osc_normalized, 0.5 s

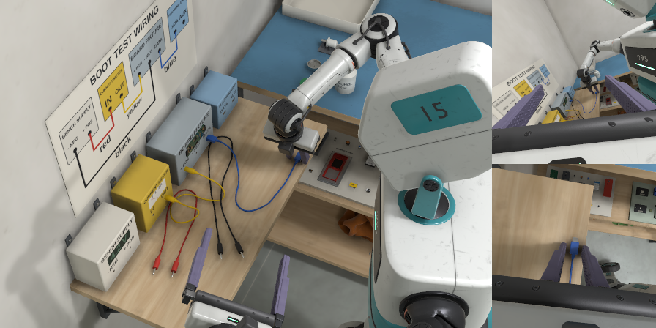R 317 -422 17, -12 -36 -92, -95 31 0, 33. L 379 145 402, -5 -100 -7, -95 7 -32, 128. Camera 279 835 1427, 9 -65 -75, -99 -12 -1

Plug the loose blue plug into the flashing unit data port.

[0.000, 0.003, -0.006, 0.000, 0.005, -0.001, 1.00, 0.000, 0.000, 0.000, 0.000, 0.000, 0.000, -1.00]
